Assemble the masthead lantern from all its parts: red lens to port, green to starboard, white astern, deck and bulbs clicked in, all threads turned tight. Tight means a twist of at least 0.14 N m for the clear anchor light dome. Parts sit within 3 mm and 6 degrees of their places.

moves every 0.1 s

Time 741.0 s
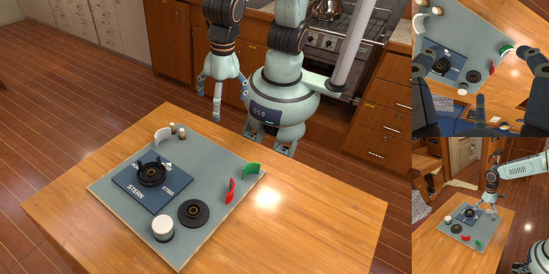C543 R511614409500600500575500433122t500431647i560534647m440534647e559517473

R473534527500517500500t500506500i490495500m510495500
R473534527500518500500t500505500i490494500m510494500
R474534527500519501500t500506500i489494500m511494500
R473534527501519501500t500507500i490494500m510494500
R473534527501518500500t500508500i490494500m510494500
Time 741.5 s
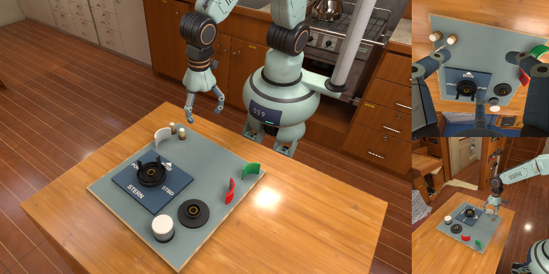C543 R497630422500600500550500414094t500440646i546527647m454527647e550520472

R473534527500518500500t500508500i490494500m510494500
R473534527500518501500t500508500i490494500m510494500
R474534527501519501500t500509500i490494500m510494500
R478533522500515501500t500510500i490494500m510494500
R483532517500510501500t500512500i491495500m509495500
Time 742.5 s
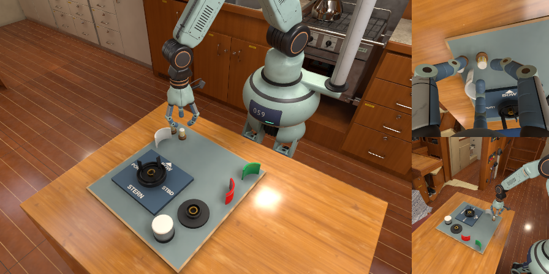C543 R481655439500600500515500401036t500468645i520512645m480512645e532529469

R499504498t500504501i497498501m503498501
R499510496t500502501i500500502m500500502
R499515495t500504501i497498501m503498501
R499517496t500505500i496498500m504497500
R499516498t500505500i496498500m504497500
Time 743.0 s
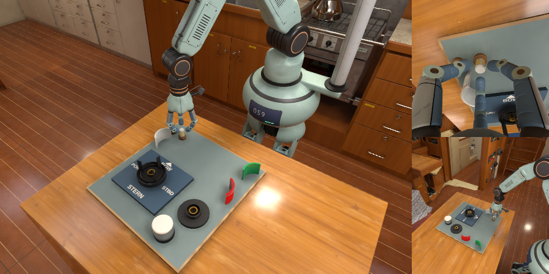C543 R480662437500600500516500401029t500474647i518510647m482510647e529532466

R500515500t500506500i495497500m505497500
R500510500t500505500i495497500m505498500
R500505500t500505500i495497500m505498500
Rt500505500i495497500m505497500
Rt500505500i495497500m505497500
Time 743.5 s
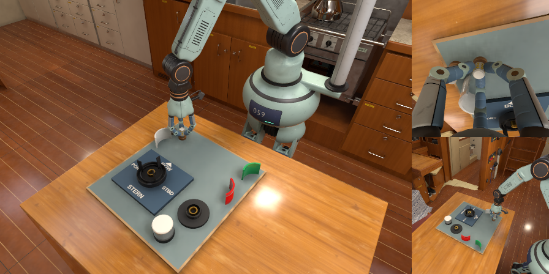C543 R480665437500600500516500401016t500481647i513507648m488507648e527534464

Rt500505498i493496496m507496496
R500500500t500515492i480489486m519489486
Rt500524486i471483476m529483476
Rt500525484i469482474m531482474
hold
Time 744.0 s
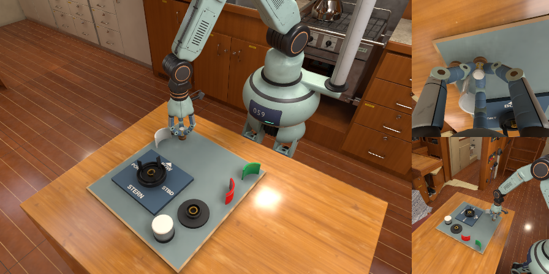C543 R480665437500600500516500401012t500483646i511507646m489507646e527534464

Rt500524485i470483475m530482475
hold
R500491500i470482475
R499477499
R497466493501499500500
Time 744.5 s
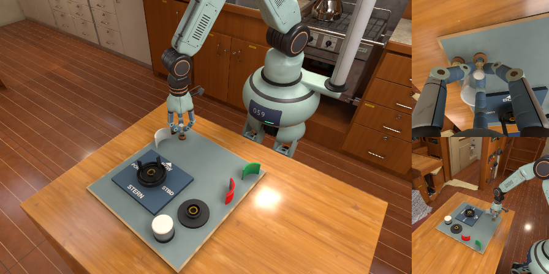C543 R480659437500600500516500401012t500484646i511507646m489507646e529532466

R493460483502496500500
R489466471502494500500
R484477460502494500500
R481484454502494500500
R481487452501494500500
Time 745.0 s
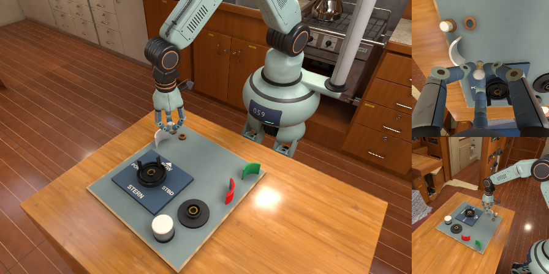C543 R473645421499600503525503403012t500484646i511507646m489507646e531533461

R481490452501494500500
R481492452501494500500
R480495451502494500500
R480499451501494500500
R484511459501495501500
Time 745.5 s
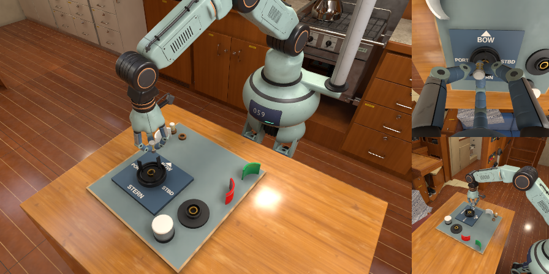C543 R462642392500600507537507407012t500484646i511507646m489507646e523551447

R489525473500497501500
R494530486
R498525495499499501500
R499516499
hold
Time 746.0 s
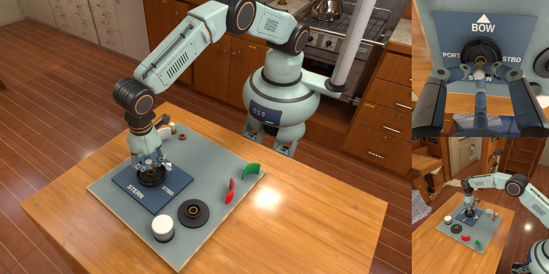C543 R460653387498600507539507408012t500484646i511507646m489507646e519563440

hold
hold
R500500500
R501502500499500499500
R502505500
R501506500499500499500
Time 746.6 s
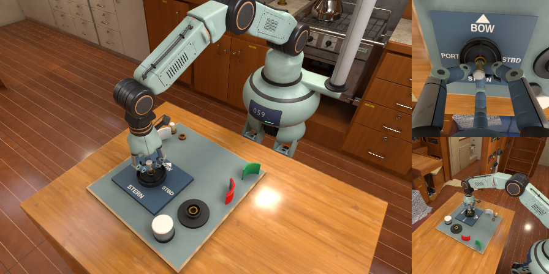C543 R460655387499600506539506408012t500484646i511507646m489507646e519563440

R501505500
R500505500
R500505500
R500505500
R500504500
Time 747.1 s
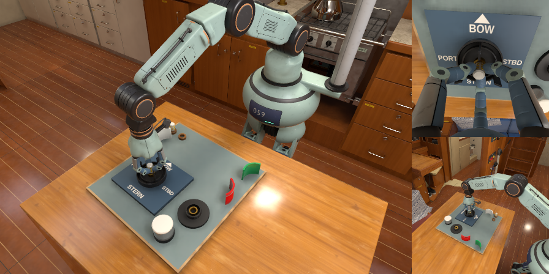C543 R460657387500600505539505408012t500484646i511507646m489507646e518564440

hold
R500501500
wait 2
R500505500
R500508500
R500511501
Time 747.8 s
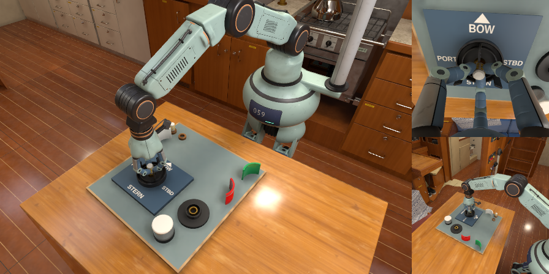C543 R460658387499600505539505408012t500484645i511507646m490507646e518564440

R500514501
R500516501
R500517501
hold
R500516501
R500511500
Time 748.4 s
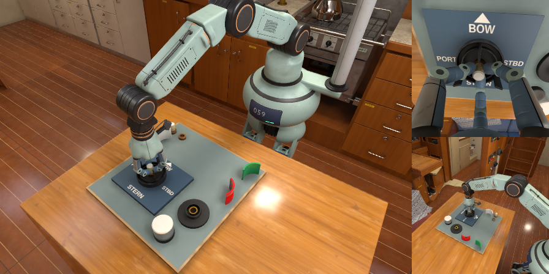C543 R460659387499600505539505408011t500483645i511506645m490506645e518564440

R500506500
R500502500
R500499500
R500498500
hold
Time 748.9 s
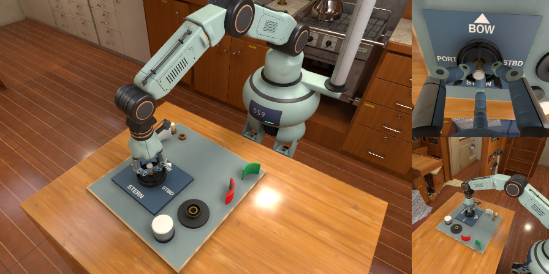C543 R460658387500600506539505408012t500483645i511506646m490506646e518564440

hold
R500499500t500513494i484491490m516490490
R500497500t500500499i499500500m501500500
R501483500t500498500i502501500m498501500
R504469500500499500500t500496500i503502500m497502500
R520469496500493500500t500493500i509505499m491505499
R538481491500486499500t500495501i509505500m491505500
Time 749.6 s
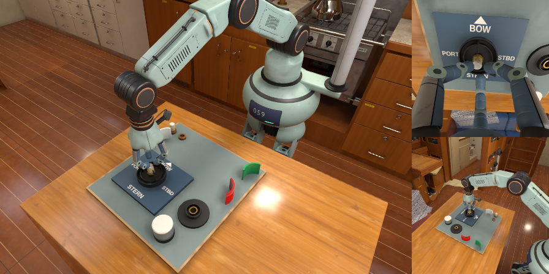C543 R464649386499600505543505410021t500478646i515509646m486509646e521558441

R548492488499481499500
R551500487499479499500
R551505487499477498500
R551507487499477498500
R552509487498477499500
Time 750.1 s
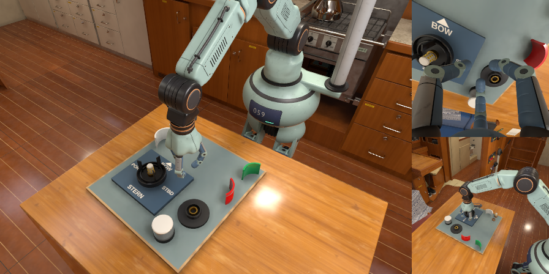C543 R490648379500600503574502433033t500475646i521512646m479513646e535546440

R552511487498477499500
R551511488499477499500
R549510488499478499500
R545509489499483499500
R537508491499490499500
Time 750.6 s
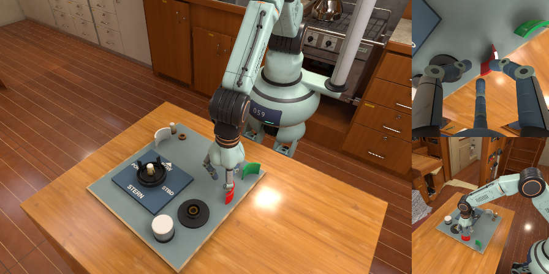C543 R517654372500600500594501467033t500475646i521512646m479513646e547542437

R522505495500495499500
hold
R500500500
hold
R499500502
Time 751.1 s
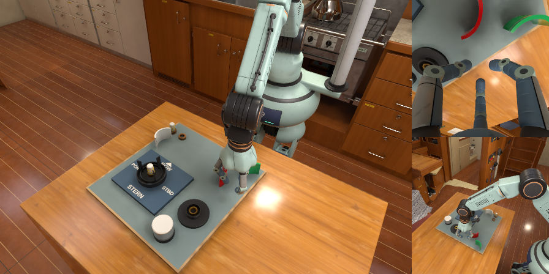C543 R523655371500600500596500472033t500475646i521512646m479513646e549542436

R497500510
R494499520499499500500
R492497529499498500500
R491498532500497500500
R492502527
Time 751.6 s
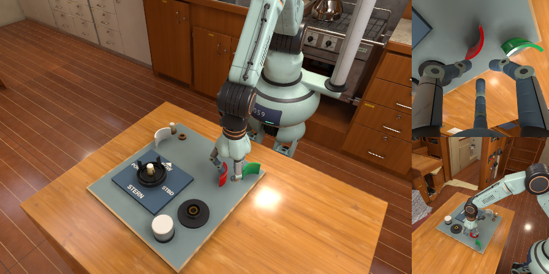C543 R520654380500600499596500473033t500475646i521512646m479513646e548536443

R494506519501498500500
R497506510
hold
hold
hold
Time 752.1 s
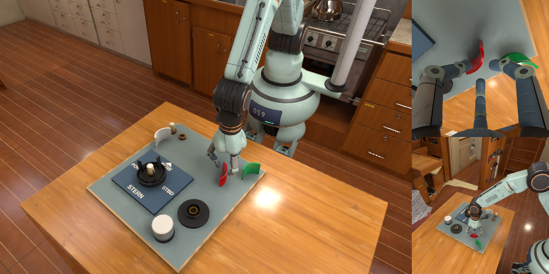C543 R518656387500600500597500476033t500475646i521512646m479513646e547535445

R500507500t500504500i497498500m503498500
R501514500500499500500
R501516501t500504500i497498500
R500514500t500504500i497498500m503498500
R500508500t500504500i497498500m503498500
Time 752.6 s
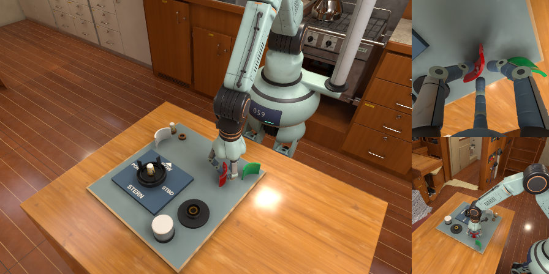C543 R518662387500600500597500477025t500480646i518510646m482511646e546538442

Rt500504500i497498500m503498500
Rt500504500i496498500m503498500
Rt500504500m503498500
Rt500504500i496498500m503498500
Rt500504500i496498500m504498500
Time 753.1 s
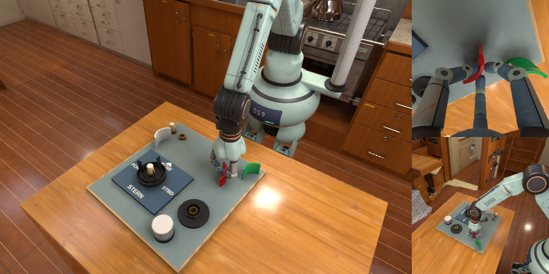C543 R518663387500600500597500477013t500487646i513507646m487508646e546539442

Rt500504500i496498500m504498500
Rt500504500i496498500m504498500
Rt500501500i496498500m504498500
Rt500502499i498498499m502498499
R500498500t500505497i495496496m506496496
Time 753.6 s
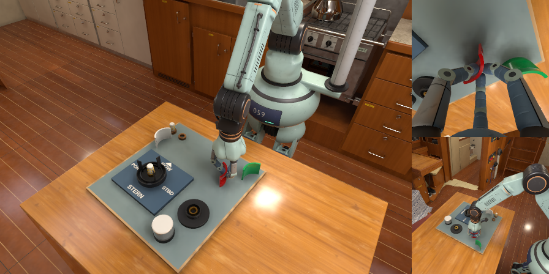C543 R518663387500600500597500477007t500489647i509506647m490506647e546538442

R500486500500502500500t500509495i492494494m509494494
R500472500500507500500t500509495i491494494m509494494
R500468500500519500500
R499470501500531500500t500509496i493494496m506493496
R495477501500538500500m505493496
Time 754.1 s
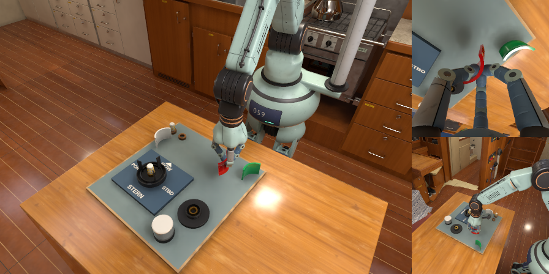C543 R518649387500600500584500445003t500490646i507506645m493506645e549533447

R490483501499539500500i494493496
R484490503499539499500
R480494504500539499500
R478496504500539499500
R478495504500539500500
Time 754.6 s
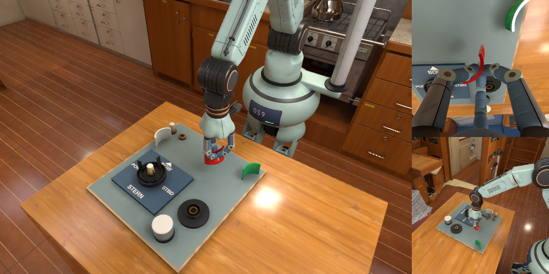C543 R508644389501600498525498403003t500490646i507505645m493506645e546532450

R479495505500539500500
R479495504500539499500i495493496m504493496
R478496504500538499500
R478496504500538500500
R479495504499539500500
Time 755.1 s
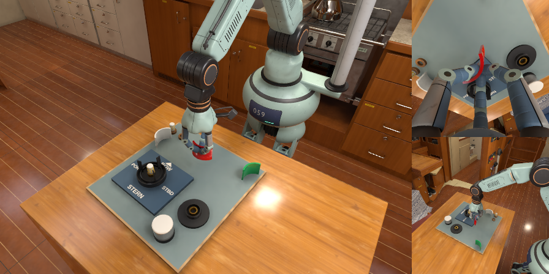C543 R497641392501600498454498411003t500490646i507505645m493505645e541533452

R479495504499540499500
R478495505500539499500i496492496m503493497
R478496504500539499500
R478496504500539499500
R478497504500539499500
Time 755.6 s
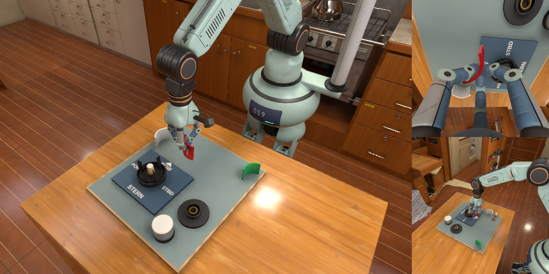C543 R486639394501600497409500458003t500490647i508505645m492505645e536535453

R478497504500539499500
R478498504500539499500
R479499505500539498500
R478499505499539499500
R478500504499539499500t500510495i496493497m502493498
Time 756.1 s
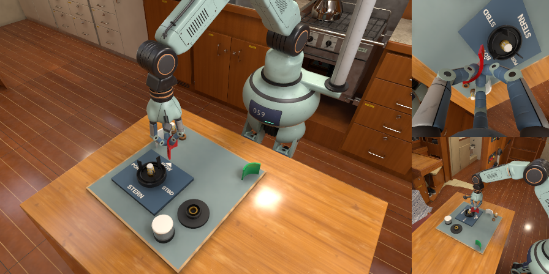C543 R473638396501600495407503536003t500490647i508505645m492505645e530539453

R478500504500539498500
R478500504500539498500
R478501505500539498500
R477502505500539498500
R477506504500536499500t500510494i497492496
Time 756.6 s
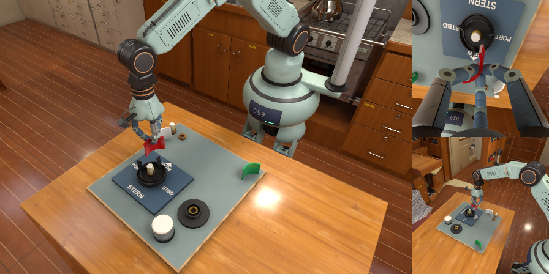C543 R461639399502600494455506589003t500490647i508505645m492505645e523544453

R482518503500527499500
R488529502500516499500
R494529501500507500500
R498521501
R501511500
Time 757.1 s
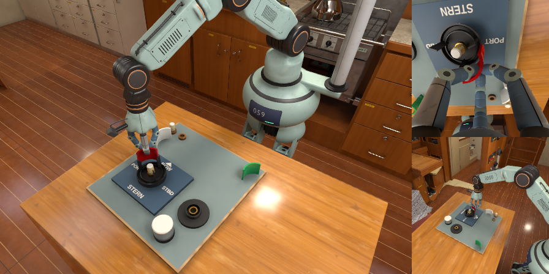C543 R456650400502600494475506597003t500490646i508505645m492505645e518551451

R501504500500500500500
hold
hold
R501501498500500498500
R501503495499500497500
R501503495499500498500
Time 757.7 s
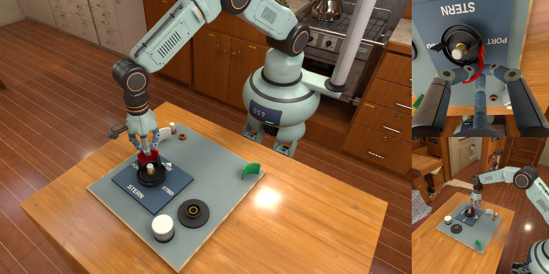C543 R457652399503600494475507597003t500490646i508505645m492505645e517553451

R501502497
R501504498
R500506499
R500507500t500511494i497493497m502493497
R500508500
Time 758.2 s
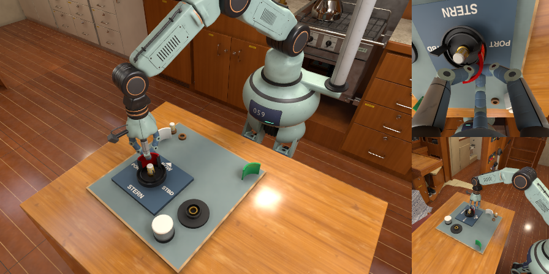C543 R457655398504600493475508597003t500490646i508505645m492505645e516555450

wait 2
R500501500
hold
Rt500508496i498495498m502495498
R500501500500500499500t500503499i499498500m501498500
R500500500t500499500i501501500m499501500
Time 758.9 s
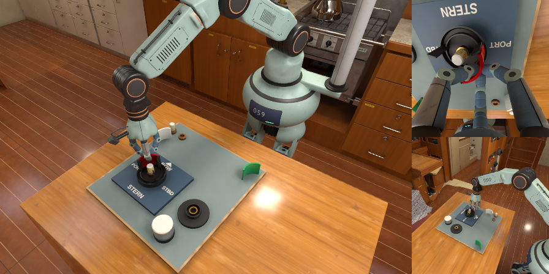C543 R457656398505600493475508597004t500489646i508505645m492505645e516555450

Rt500497500i503501500m497501500
R500497500t500495500i505502500m495502500
R500486500t500486500i514507501m486507501
R500476504500498501500i512506501m489506501
R502478520501492502500t500492500i508505501
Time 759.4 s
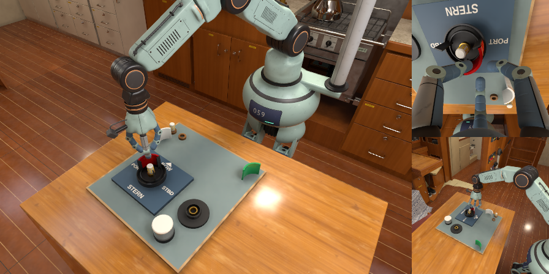C543 R457649399504600493473508596030t500475647i520511646m481511646e517552451

R503487536501485502500
R504499544502480502500m498501500
R504508546503478502500
R504513545503477502500i501500500
R504514544502478502500
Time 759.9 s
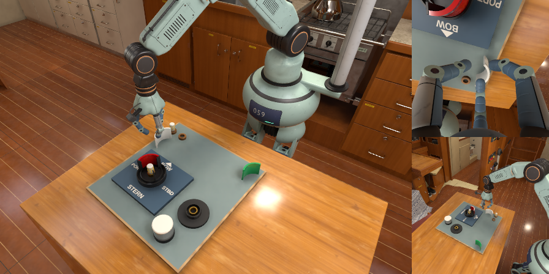C543 R459650421502600497442503581034t500475647i521512646m478513646e521541461

R504513539502483502500
R503511532502488502500
R502507518501494501500
R500502506501498500500
hold
